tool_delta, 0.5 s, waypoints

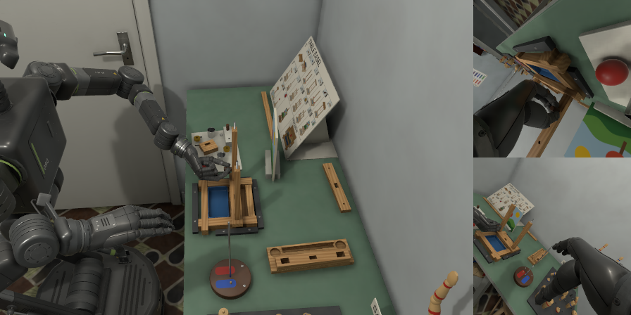R -201 708 478, 37 91 21, 79 -42 44, 96, tips 15 -12 123, 21 106 124, 4 106 125, -13 107 122, -28 104 102. L -37 929 884, 100 3 2, 0 -49 87, 4, tips 15 -37 125, 23 -57 125, 6 -53 125, -10 -42 58, -22 -41 53. Base. Camera 1021, 0 71 71, 100 0 0

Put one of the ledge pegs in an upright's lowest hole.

R500500500 L500500500500500500502t500501500i500499500m500499500r500500500l500500501 B500500500
